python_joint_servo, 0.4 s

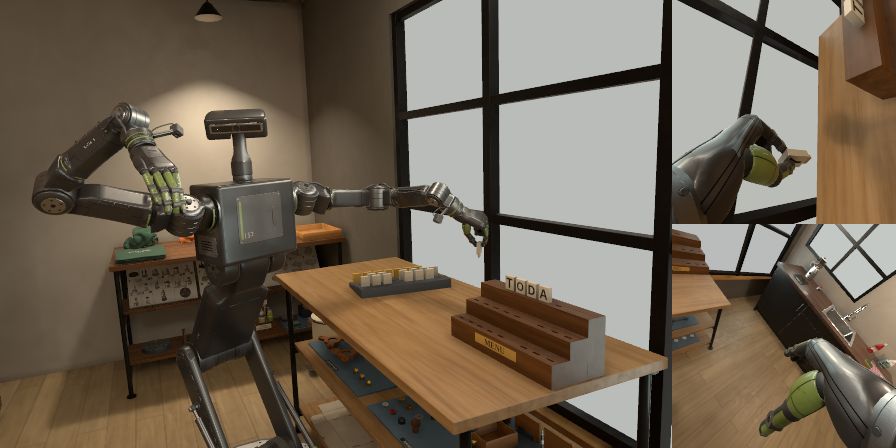R joints 45 111 0 119 112 -87 27, 307 -389 465, 0 0 -100, 100 0 0, 96, tips 15 -12 123, 21 106 124, 4 106 125, -13 107 122, -28 104 102. L joints 58 78 -53 91 42 -71 24, 502 595 232, -8 46 -89, -96 -29 -6, 0, tips 15 -36 124, 16 -58 125, 6 -44 63, -10 -42 56, -22 -41 51. Torso joints 454. Base. Camera 1320 -866 566, -71 69 -15, 70 71 -6
right.servo_j([0.790, 1.931, -0.007, 2.070, 1.953, -1.521, 0.463])
right.gripper.move(0.096)
right.move_thumb(0.015, -0.012, 0.123)
right.move_index(0.021, 0.106, 0.124)
right.move_middle(0.004, 0.106, 0.125)
right.move_ring(-0.013, 0.107, 0.122)
right.move_little(-0.028, 0.104, 0.102)
left.servo_j([1.015, 1.357, -0.921, 1.587, 0.738, -1.233, 0.421])
left.gripper.move(0.000)
left.move_thumb(0.015, -0.036, 0.124)
left.move_index(0.016, -0.058, 0.125)
left.move_middle(0.006, -0.044, 0.063)
left.move_ring(-0.010, -0.042, 0.056)
left.move_little(-0.022, -0.041, 0.051)
torso.move(0.454)
base.move(0.000, 0.000, 0.000)

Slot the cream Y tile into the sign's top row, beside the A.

right.servo_j([0.755, 1.929, 0.004, 2.059, 1.944, -1.509, 0.458])
left.servo_j([1.022, 1.336, -0.921, 1.567, 0.731, -1.238, 0.411])
left.move_thumb(0.017, -0.049, 0.120)
left.move_index(0.018, -0.046, 0.121)
left.move_ring(-0.010, -0.042, 0.057)
left.move_little(-0.021, -0.041, 0.051)
base.move(0.021, -0.007, -0.011)
